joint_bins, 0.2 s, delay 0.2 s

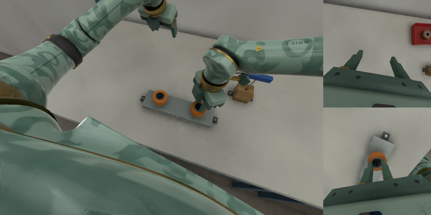R joints 106 5 -113 100 -108 79 -65, 399 22 924, 0 0 -100, -71 -70 0, 24. L joints 60 40 -39 106 87 -123 -96, 574 263 1023, 48 3 -88, 4 -100 -1, 79. Torso joints 331. Base. Camera 125 31 1348, 41 22 -88, 47 -88 0

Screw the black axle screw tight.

128 128 128 128 128 128 128 55 128 128 128 128 128 128 128 184 128 128 128 128
